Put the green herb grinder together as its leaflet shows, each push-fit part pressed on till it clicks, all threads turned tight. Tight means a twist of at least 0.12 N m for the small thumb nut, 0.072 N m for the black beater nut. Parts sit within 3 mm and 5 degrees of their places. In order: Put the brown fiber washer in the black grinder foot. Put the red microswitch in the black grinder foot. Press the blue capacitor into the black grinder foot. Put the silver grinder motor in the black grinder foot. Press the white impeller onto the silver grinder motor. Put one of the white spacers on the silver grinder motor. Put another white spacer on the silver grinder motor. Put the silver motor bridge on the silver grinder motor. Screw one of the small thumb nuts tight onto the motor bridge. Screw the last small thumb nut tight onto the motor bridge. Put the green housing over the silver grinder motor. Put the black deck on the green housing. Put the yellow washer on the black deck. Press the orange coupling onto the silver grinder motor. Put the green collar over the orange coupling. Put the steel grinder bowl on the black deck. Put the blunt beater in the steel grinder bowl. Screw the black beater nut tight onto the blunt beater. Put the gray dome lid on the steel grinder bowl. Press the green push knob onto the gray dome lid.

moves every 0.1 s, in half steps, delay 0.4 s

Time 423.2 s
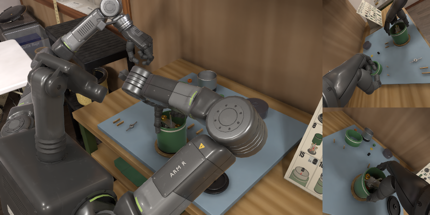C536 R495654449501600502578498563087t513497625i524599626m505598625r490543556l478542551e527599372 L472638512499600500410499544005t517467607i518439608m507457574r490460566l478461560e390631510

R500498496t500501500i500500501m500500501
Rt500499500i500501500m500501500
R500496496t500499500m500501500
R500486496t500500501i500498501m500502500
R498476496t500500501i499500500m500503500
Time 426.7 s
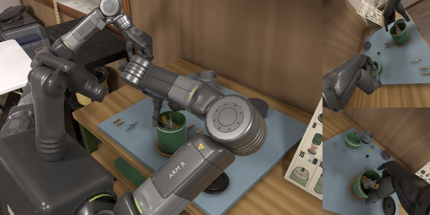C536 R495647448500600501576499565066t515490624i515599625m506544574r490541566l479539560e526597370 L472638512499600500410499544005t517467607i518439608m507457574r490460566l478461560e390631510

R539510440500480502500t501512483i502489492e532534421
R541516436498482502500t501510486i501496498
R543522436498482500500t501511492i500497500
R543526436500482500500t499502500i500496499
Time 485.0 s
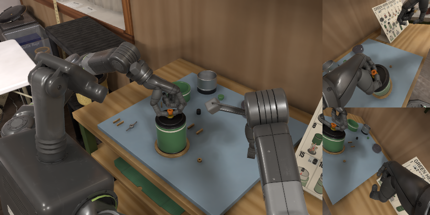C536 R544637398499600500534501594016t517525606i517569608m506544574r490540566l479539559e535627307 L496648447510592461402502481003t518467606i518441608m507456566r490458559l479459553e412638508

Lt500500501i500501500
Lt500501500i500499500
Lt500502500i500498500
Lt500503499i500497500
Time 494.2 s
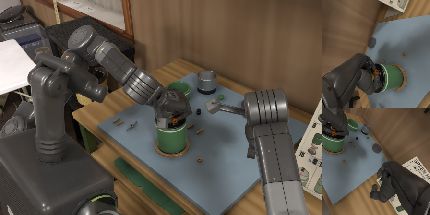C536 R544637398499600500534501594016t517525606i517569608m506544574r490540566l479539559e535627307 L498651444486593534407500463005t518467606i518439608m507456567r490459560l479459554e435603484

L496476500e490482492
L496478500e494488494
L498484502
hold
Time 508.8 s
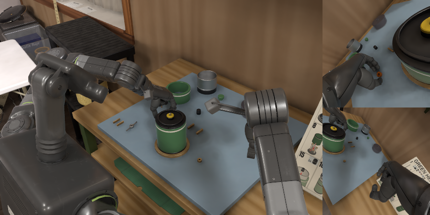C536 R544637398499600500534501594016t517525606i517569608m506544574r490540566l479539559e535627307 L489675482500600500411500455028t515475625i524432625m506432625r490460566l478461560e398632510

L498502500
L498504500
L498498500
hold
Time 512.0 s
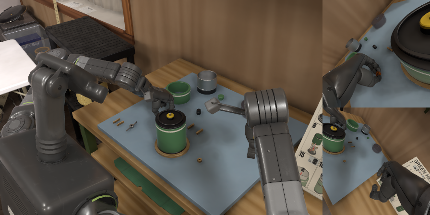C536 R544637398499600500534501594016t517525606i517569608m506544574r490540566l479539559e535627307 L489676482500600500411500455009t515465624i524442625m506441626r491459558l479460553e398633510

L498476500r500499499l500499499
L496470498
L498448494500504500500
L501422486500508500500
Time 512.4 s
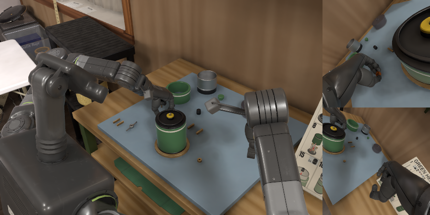C536 R544637398499600500534501594016t517525606i517569608m506544574r490540566l479539559e535627307 L489673482500600500411500455009t515465624i524442625m506441626r490459557l478459552e398632510

L504404468500512500500
L507404444500516500500e529446483
L510412424500516500500e541444476
L512418412500516500500e547444472
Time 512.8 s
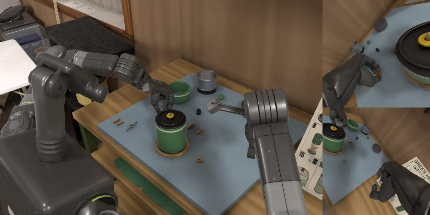C536 R544637398499600500534501594016t517525606i517569608m506544574r490540566l479539559e535627307 L489666481500600500410500456009t515465624i524442625m506441626r490458556l478458551e398630509

L512432408500516500500e551452470
L512440408500516500500e554454467
L510462418500516500500e543468474
L507482436500516498500
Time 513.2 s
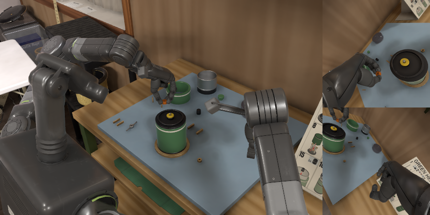C536 R544638398499600500534501594016t517525606i517569608m506544574r490540566l479539559e535627307 L491648469500600500406500466009t515465624i524442625m506441626r490458556l478458551e403620506

L504502462498512500500
L501516482498508500500
L498518496t500485495m500509496r500499500
L496508500500502498500
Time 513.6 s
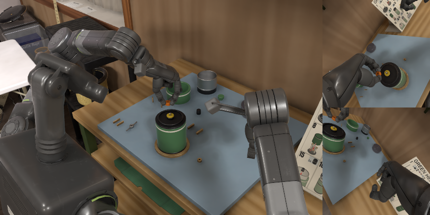C536 R544637398499600500534500594016t517525606i517569608m506544574r490540566l479539559e535627307 L494638451500600501402500478009t515465624i524442625m506441626r490458556l478458551e415610499

hold
hold
hold
hold
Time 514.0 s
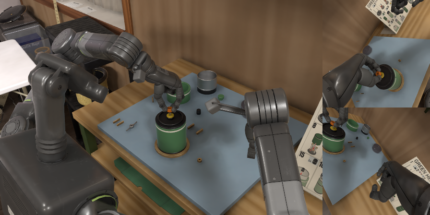C536 R544637398499600500534501594016t517525606i517569608m506544574r490540566l479539559e535627307 L495640448500600500402500482009t515465624i524442625m507441626r490457556l478458551e416611499

hold
L498502502
L500504502
L500506502
L498506502
hold
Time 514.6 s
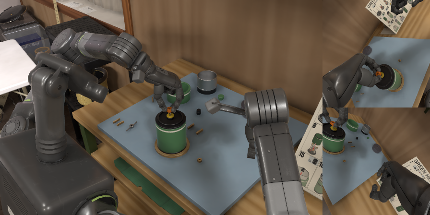C536 R544637398499600500534501594016t517525606i517569608m506544574r490540566l479539559e535627307 L495640448500600500402500482009t514466624i524442625m507441626r490457556l478458551e416611499

hold
hold
hold
L498498500
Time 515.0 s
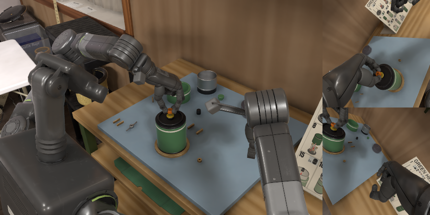C536 R544637398499600500534501594016t517525606i517569608m506544574r490540566l479539559e535627307 L495642449500600500402500482009t514466624i524442625m507441626r490457556l478458551e416612499

Lt502485496
hold
hold
hold
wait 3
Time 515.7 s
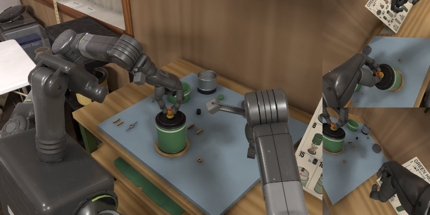C536 R544637398499600500534501594016t517525606i517569608m506544574r490540566l479539559e535627307 L495642449500600500402500482009t515466625i524443625m507441626r490457556l478458551e416612500

hold
L496500500
L496502500
L496502500
L498502500
L498502500
L498504500
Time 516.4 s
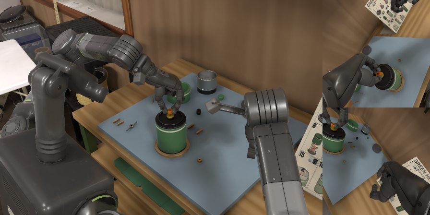C536 R544637398499600500534501594016t517525606i517569608m506544574r490540566l479539559e535627307 L495642449500600500402500482009t515466625i524443625m507441626r490457556l478458551e416612500

hold
L498498500
hold
L496498500
hold
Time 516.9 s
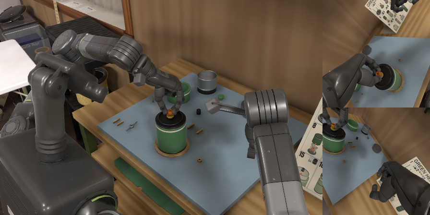C536 R544637398499600500534501594016t517525606i517569608m506544574r490540566l479539559e535627307 L495643449501600500402501482009t515466625i524443625m507441626r490457556l478458551e416613500

hold
hold
hold
hold
L496500500
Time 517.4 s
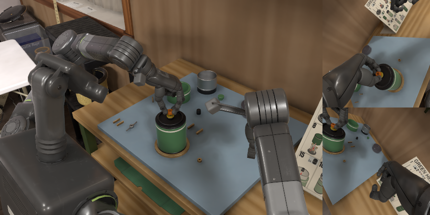C536 R544637398499600500534501594016t517525606i517569608m506544574r490540566l479539559e535627307 L495643449500600500402500482009t515466625i524443625m507442626r490457556l478458551e416613500

hold
L494500500
L496500500
L498500498
hold
L498500500
L498500502
L498500504
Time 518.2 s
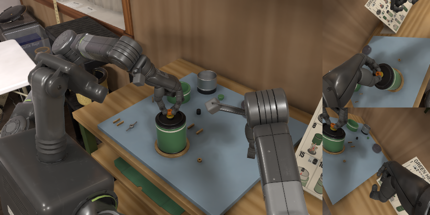C536 R544637398499600500534501594016t517525606i517569608m506544574r490540566l479539559e535627307 L495643448500600500402500482009t515466625i524443625m507442626r490457556l478458551e416613500

L496500502
hold
hold
hold
Lt502484494i499506498
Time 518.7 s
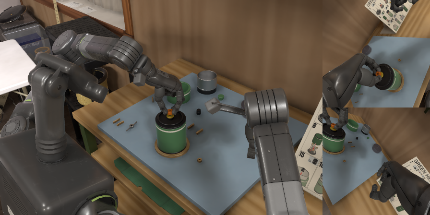C536 R544637398499600500534501594016t517525606i517569608m506544574r490540566l479539559e535627307 L495643449500600500402500482009t515466625i524443625m507442626r490457556l478458551e416613500

L496502500
hold
L498504500
hold
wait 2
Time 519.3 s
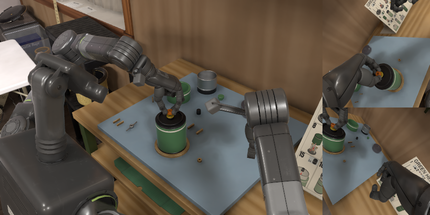C536 R544637398499600500534501594016t517525606i517569608m506544574r490540566l479539559e535627307 L495643449501600500402501482009t515466624i524443625m507441626r490457556l478458551e416613500

hold
L496504500
L496506500
hold
L496506500
hold
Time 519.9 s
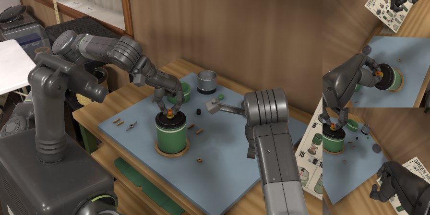C536 R544637398499600500534501594016t517525606i517569608m506544574r490540566l479539559e535627307 L495643449501600500402501482009t515466624i524443625m507442626r490457556l478458551e416613500

L496508500
hold
hold
hold
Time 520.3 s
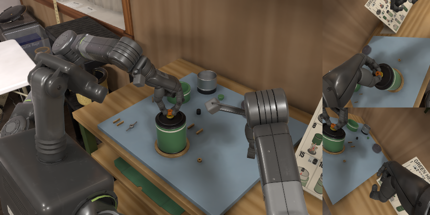C536 R544637398499600500534501594016t517525606i517569608m506544574r490540566l479539559e535627307 L495643448501600500402501482009t515466624i524443625m507442625r490457556l478458551e416613500

Lt502477492i497510496m499511495
L496508502t503473489i497512495m499513493
L496510502i497513495m499514494
Lt503472489m499513494
L498510500
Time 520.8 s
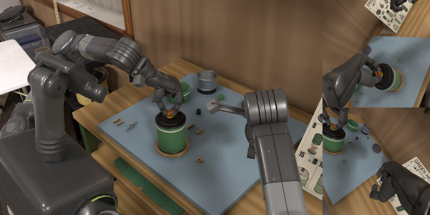C536 R544637398499600500534501594016t517525606i517569608m506544574r490540566l479539559e535627307 L495643448501600500402501482009t515466624i524443625m507442625r490457556l478458551e416613500

hold
hold
hold
L496512502498500502500t504468486i497515494m499515493
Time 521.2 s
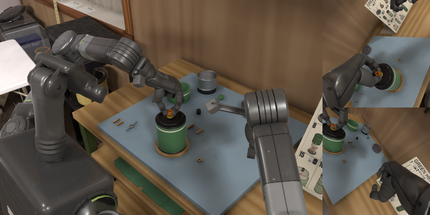C536 R544637398499600500534501594016t517525606i517569608m506544574r490540566l479539559e535627307 L495644449501600500402501482008t515465624i524443625m507442625r490457556l478458551e416613500

L496514502496500504500t505463481i496518492m498518491
L496516502t505462480
L496516502496500504500m496519490
L496518500496500504500
L496520500496500504500
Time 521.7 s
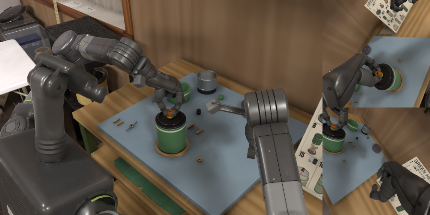C536 R544637398499600500534501594016t517525606i517569608m506544574r490540566l479539559e535627307 L495644448501600500402501482008t515465624i524443625m507442625r490457556l478458551e416614500

L496520502496500504500
L498520502
L498520502498500504500
L498522502
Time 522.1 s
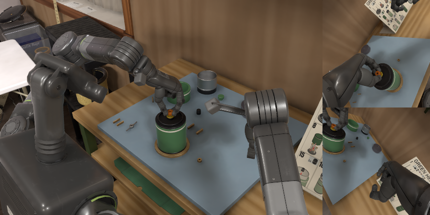C536 R544637398499600500534501594016t517525606i517569608m506544574r490540566l479539559e535627307 L495644449500600497402499482007t515465624i524443625m506442625r490457556l478458551e416614500

hold
hold
L496518502
hold
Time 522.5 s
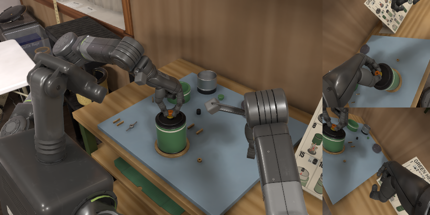C536 R544637398499600500534500594016t517525606i517569608m506544574r490540566l479539559e535627307 L495645448499600495402498482006t517463624i524443625m505443624r490457556l478458551e416615501

hold
hold
hold
hold
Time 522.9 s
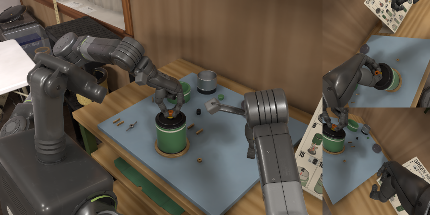C536 R544637398499600500534500594016t517525606i517569608m506544574r490540566l479539559e535627307 L495645448499600495402498482005t519463624i524443625m505444623r490457556l478458551e416616501

Lm500515493
L496514502
L496512500
L496508500t496464481i495519491m499511495
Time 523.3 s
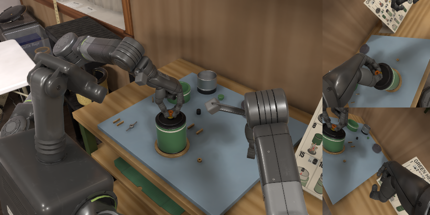C536 R544637398499600500534500594016t517525606i517569608m506544574r490540566l479539559e535627307 L495645448499600495402498482004t521463624i525443625m505445623r490457556l478458551e416616501

L496506500
L496504500t493466482i497522490m501508497
L496502500t492475486i502522491m502506497
Lt491492496m501504498
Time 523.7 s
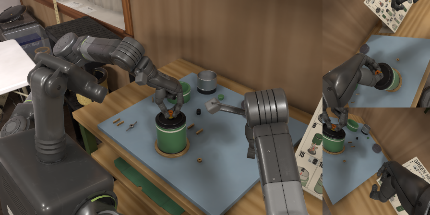C536 R544637398499600500534501594016t517525606i517569608m506544574r490540566l479539559e535627307 L495645449498600495402498482002t525462623i524442625m505449621r490457556l478458551e416616501

L494498498t488490495i496518493m500503498
Lt485489495i494515494m500501500
Lt485489495i495513495m500500501
Li497515494
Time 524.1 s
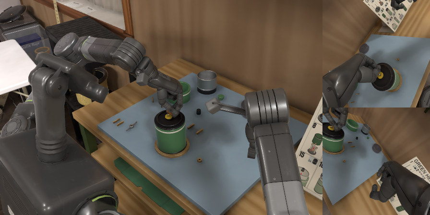C536 R544637398499600500534501594016t517525606i517569608m506544574r490540566l479539559e535627307 L495646449498600495402497482000t534441614i525446624m505458618r490457556l478458551e417616501

Lt488490495i498516493
Lt488488494i497517493m500501500
Lt494492496i499515493m500498501r500500501l500501501
Lt491507503i502505497m501488505r500501502l500500503
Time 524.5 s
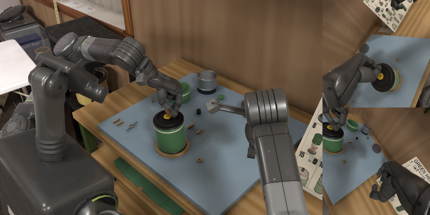C536 R544637398499600500534500594016t517525606i517569608m506544574r490540566l479539559e535627307 L495646449498600495402497482000t532441615i522447624m505460617r490457556l478458551e417615501

Lt487524508i501493500m501478508r500501505l501502504
Lt487530509i502488501m501478507r500502507l501502506
Lm501480506l501502505
Lt489514503m501485504r500501504l500501504
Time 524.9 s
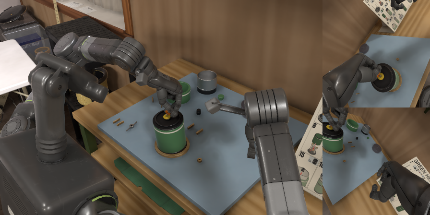C536 R544637398499600500534501594016t517525606i517569608m506544574r490540566l479539559e535627307 L495646449498600495402497482000t533441615i523447625m505461617r490457556l478458551e416616501

Lt493505501m501487504
Lt496501500m500494502r500500502
Lm500503499
Lm500506499
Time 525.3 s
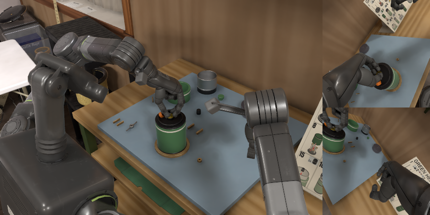C536 R544637398499600500534500594016t517525606i517569608m506544574r490540566l479539559e535627307 L495645448498600495402497482012t521466624i524437625m506441623r490459563l479461557e416615501

L496496500m500505499
hold
L498496502
hold
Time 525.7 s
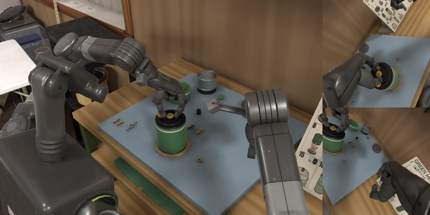C536 R544637398499600500534501594016t517525606i517569608m506544574r490540566l479539559e535627307 L495646449497600495402497482022t515471624i524436625m507432626r490459566l478461559e417616501

L498494500
hold
hold
hold
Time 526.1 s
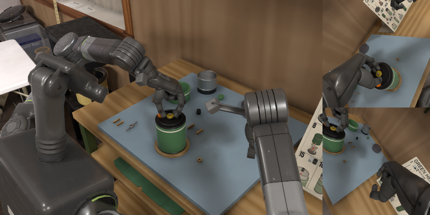C536 R544637398499600500534501594016t517525606i517569608m506544574r490540566l479539559e535627307 L495646449498600495402497482020t515471624i524436625m507435625r490459566l478461559e416616501

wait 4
Rt504502501i500503502m500500501
Rt525515503i499521508m499499515r500500505l500500502
Rt543533496i501549505m498529546r498509534l500500514
Rt543550482i504558494m497581543r494552553l492522540
Rt521556469i508549481m499601511r492595529l483565536
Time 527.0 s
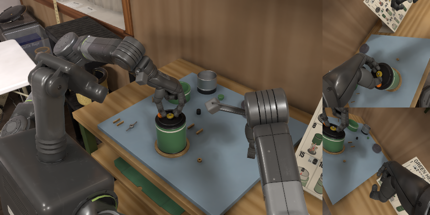C536 R544637398499600500534501594016t517525606i517569608m506544574r490540566l479539559e535627307 L495645449498600495402497482020t515471624i524436625m507435625r490459566l478461559e417615501

Rt496548469i509525484m500573484r493586499l481576512
Ri506510491r500547482l488558485
Rt493510492i503501498m501506495l497523485 L496496500
Rt496497506i502493507m500481512r502493505l499505495
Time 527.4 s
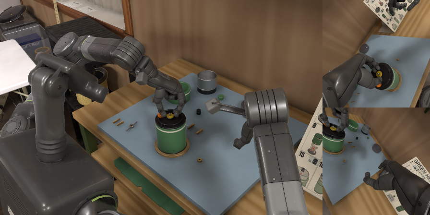C536 R544637398499600500534501594031t567566599i519626610m504599627r485570617l476549592e535627307 L495645449498600495402497482020t515471624i524436625m507435625r490459566l478461559e417615501

Rt493488515i502483515m500425515r503446517l502479513
Rt485482518i502478517m501398476r506406490l512435509
Rt478481515i501477515m501424441r506417449l518422476
Rt482490505r504458443l513447453
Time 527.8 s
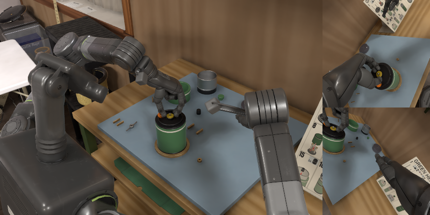C536 R544637398499600500534501594026t559603573i527641599m504647608r483638604l459620589e535627307 L495645449498600495402497482020t515471624i524436625m507435625r490459566l478461559e417615501

Rt489493503i500492504r501493468l508484460
Rt496498499i500496501m500500494l503499486
Rt500497500r500501495l501501495
Rt500498500r500500498 L498494500
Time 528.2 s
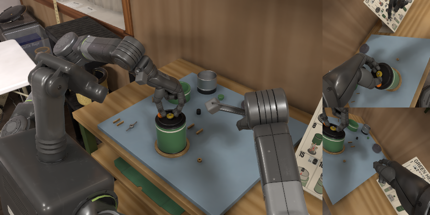C536 R544637398499600500534501594000t539583594i529616619m505540577r490537580l473541583e535627307 L495645449498600495402497482020t515471624i524436625m507435625r490459566l478461559e417615501

Rr500500498l500500498 L498484500
Rr500501498l500500499 L498470500
Rr500501499 L496458500
Rr500501499 L496454500
